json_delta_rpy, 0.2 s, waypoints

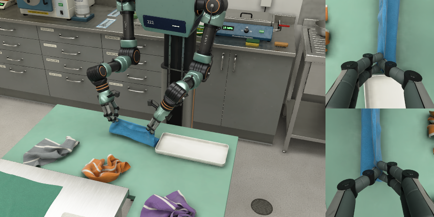R 500 -89 937, 13 43 -89, 99 -3 14, 0, tips 0 -6 145, 12 3 146, -12 3 146. L 504 105 937, 10 -44 -89, -99 3 -13, 0, tips 0 5 144, 12 -2 146, -12 -4 146. Base. Camera 1649 653 1884, -77 -33 -55, -40 92 1

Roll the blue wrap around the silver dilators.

{"right": {"position": {"x": -2.9, "y": 0.3, "z": 0.1}, "rotation": {"roll": 0.5, "pitch": -0.5, "yaw": 0.0}, "thumb": {"thumb_x": 0.0, "thumb_y": 25.3, "thumb_z": -15.2}, "index": {"index_x": 0.0, "index_y": -20.0, "index_z": -11.2}, "middle": {"middle_x": 0.0, "middle_y": -19.7, "middle_z": -10.6}}, "left": {"position": {"x": -1.9, "y": 0.2, "z": -1.0}, "rotation": {"roll": 0.0, "pitch": -0.4, "yaw": 0.0}, "thumb": {"thumb_x": 0.0, "thumb_y": -24.0, "thumb_z": -14.9}, "index": {"index_x": 0.0, "index_y": 18.1, "index_z": -10.5}, "middle": {"middle_x": 0.0, "middle_y": 19.9, "middle_z": -11.4}}}
